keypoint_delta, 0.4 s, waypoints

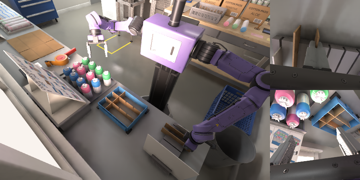R -216 531 723, 8 85 -52, 99 0 16, 94. L 328 760 225, 0 100 0, -64 0 -77, 3. Base. Camera 808, 4 77 63, 100 -5 0

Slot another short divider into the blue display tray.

L500481500503500503497500497 B500500500
